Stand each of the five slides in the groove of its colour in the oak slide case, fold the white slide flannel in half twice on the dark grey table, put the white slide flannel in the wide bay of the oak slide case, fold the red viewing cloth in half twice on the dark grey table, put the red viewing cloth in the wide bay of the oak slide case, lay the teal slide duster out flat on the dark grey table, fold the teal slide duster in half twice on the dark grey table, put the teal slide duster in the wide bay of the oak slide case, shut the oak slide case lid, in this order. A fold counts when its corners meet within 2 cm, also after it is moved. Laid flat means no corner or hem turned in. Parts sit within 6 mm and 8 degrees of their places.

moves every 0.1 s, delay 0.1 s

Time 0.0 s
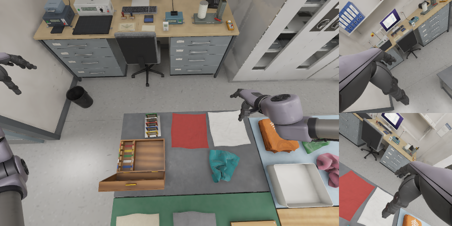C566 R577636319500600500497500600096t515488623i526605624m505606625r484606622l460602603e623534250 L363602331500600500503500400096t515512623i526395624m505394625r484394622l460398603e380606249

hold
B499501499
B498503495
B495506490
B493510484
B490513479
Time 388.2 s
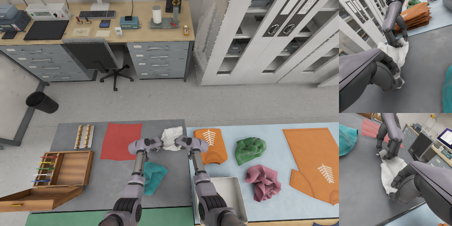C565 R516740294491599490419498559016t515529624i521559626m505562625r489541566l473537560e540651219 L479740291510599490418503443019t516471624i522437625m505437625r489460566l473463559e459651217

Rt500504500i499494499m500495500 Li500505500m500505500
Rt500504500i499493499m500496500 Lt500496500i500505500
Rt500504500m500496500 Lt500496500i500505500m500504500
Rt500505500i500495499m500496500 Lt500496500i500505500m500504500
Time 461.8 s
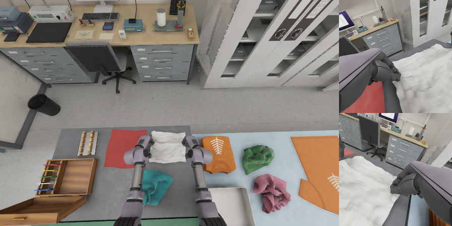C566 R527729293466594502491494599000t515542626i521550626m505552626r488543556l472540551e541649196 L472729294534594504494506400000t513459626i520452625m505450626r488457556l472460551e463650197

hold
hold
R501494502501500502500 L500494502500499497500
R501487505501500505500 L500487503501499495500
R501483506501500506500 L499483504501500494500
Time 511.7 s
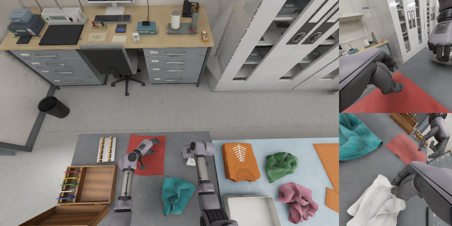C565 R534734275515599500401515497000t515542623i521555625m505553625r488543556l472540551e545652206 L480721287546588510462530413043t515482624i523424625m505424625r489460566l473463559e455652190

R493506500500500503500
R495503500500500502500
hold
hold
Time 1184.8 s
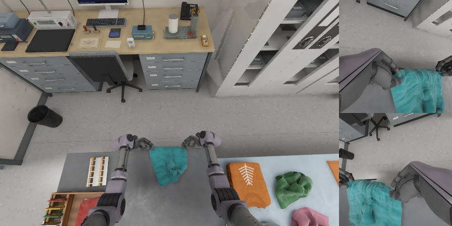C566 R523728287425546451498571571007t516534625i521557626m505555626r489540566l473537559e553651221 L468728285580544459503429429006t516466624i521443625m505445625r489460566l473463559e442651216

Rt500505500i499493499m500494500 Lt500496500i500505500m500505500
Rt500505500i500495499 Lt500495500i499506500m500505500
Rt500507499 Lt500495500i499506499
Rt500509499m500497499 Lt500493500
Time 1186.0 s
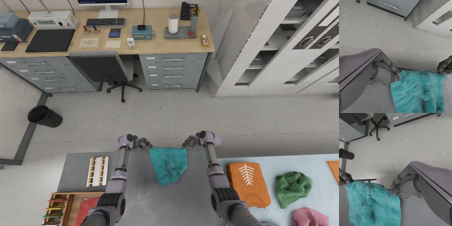C566 R523728287425546451498571571000t514540625i521550625m505548626r489540561l473537556e553651221 L468728285580544459503429429000t514460625i520453625m505450627r489460562l473463556e442651216

Rl500501498 Lr500499497l500500498
Rr500501498l500501498 Lr500499497l500499498
Rt503523491r500501498l500501498 Ll500499498
Lr500499498l500499498
Rr500501499l500501499
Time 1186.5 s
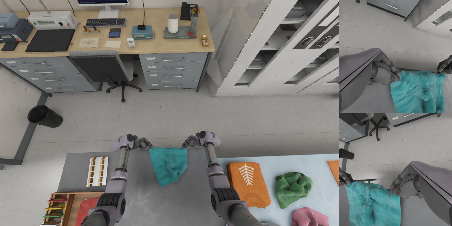C566 R523728287425546451498571571000t514541625i521550626m505548626r488541557l473538552e553651221 L468728285580544459503429429000t514460625i520453625m505450627r488459558l473462553e442651216

Rr500502499 Lr500499499l500499499
Rl500501499 Lr500499499
Rl500501499 Ll500499499
hold
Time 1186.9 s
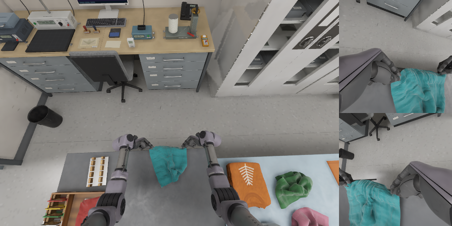C566 R523728287425546451498571571000t514541625i521550625m505548626r488543556l472539551e553651221 L468728285580544459503429429000t514460625i520453625m505450627r488458556l472461551e442651216

hold
Ll500499500
R500498499501500500500 L500499500
R500494499503500500500 L500494499503500500500
R501490498505500501500 L499490498505500500500
R501487498506500501500 L499487498506500500500
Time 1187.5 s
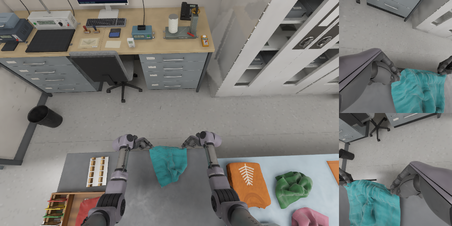C566 R523727287426547452498569572000t514541625i521550625m505548626r488543555l472540551e553652219 L468727285580545460503431428000t514460625i520453625m505450627r488457556l472459551e442652214

R501486498507500501500 L500485499507500500500
R501484498508500501500 L500484499508500500500
R501484497508500501500 L499484497508500500500
R501482497508500501500 L499483497508500500500
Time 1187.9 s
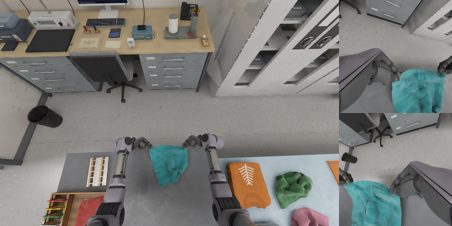C566 R523721286425550457497562579000t514541625i521550625m505548626r488543555l472540551e554653211 L468721285580549465503438421000t514460625i520453625m505450627r488457556l472459551e442653207

R501482497509500501500 L499482497509500500500
R501481497510500501500 L500480497510500500500
R500481496509501501500 L500481496510500500500
R500479497510501502500 L499480497510500500500
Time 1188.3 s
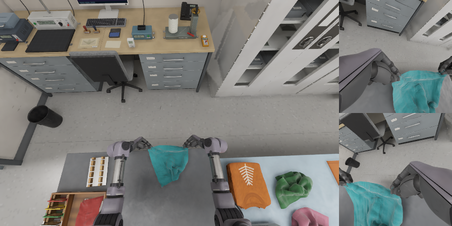C566 R524714285424555465496550586000t514541625i521549625m505548626r488543555l472540551e555653203 L468714283580554472503450414000t514460625i520453624m505450627r488457556l472459551e442653198

R501478497511500502500i499488495 L499479497510500500500
R501479497511500501500 L500478497510501500500
R500479497510500501500 L500478497511500499500
R500479498510500502500 L499478498511500500500
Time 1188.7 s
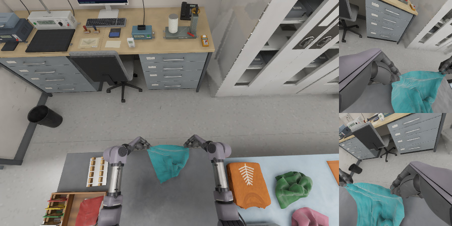C566 R524705284423559474496536593000t514540625i521549625m505548626r488543555l472540551e556652194 L467705282579558480503463407000t514460625i520453624m505450627r488457556l472459551e441652190

R501478499511500502500 L500479499511500500500
R501478500511500501500 L501479499511500500500
R500477499510500501500 L500477500510500500500
R500478499507500501500 L499478500507500500500
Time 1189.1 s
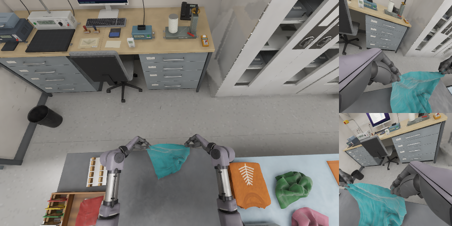C566 R524695284422561484496521598000t514540625i521549625m505548626r488543555l472540551e557651187 L467695282579561490503480402000t514460625i520453624m505450627r488457556l472459551e440651183

R500479501 L499478500
R500478501501500501500 L500478500501500499500
R500479500 L500479501
R500479500500500500500 L500479501
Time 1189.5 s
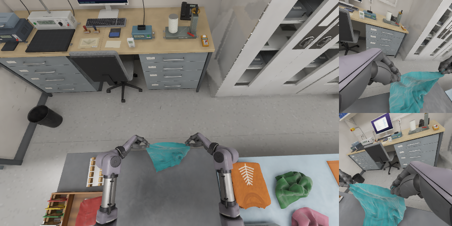C566 R524685284422561488496514599000t514540625i521549625m505548626r488543555l472540551e558651184 L467686282579561494504486401000t514460625i520453624m505450627r488457556l472459551e440650180

R500479501 L500479502
R499480502 L500480501
R500481502 L500480501
R500482501 L500482502
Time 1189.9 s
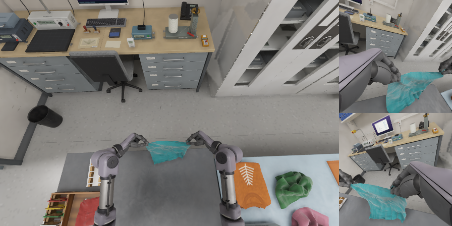C566 R524676285422561488496514599000t514540625i521549625m505548626r488543555l472540551e557651185 L467677283579561494503486401000t514460625i520453624m505450627r488457556l472459551e439651180

R500482502 L500482502
R500483503 L500483502
R500483502 L500484502
R500485502 L500485503
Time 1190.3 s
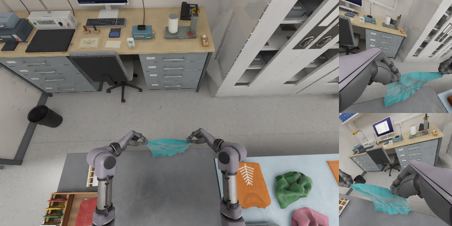C566 R524669285422561488496514599000t514540625i521549625m505548626r488543555l472540551e557651187 L467669283579561494504486401000t514460625i520453624m505450627r488457556l472459551e439651182

R500487502 L500487502
R500488502 L500488502
R499490502 L500490501
R500494501 L500494501
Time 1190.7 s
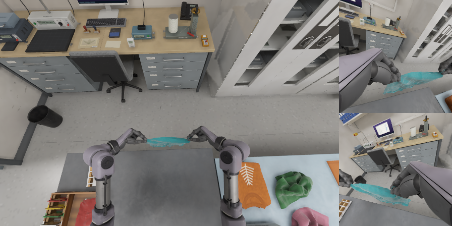C566 R524663286422561488496514599000t514540625i521549625m505548626r488543555l472540551e557652189 L467663284579561494503486401000t514460625i520453624m505450627r488457556l472459551e438651184

hold
R500500500
hold
hold
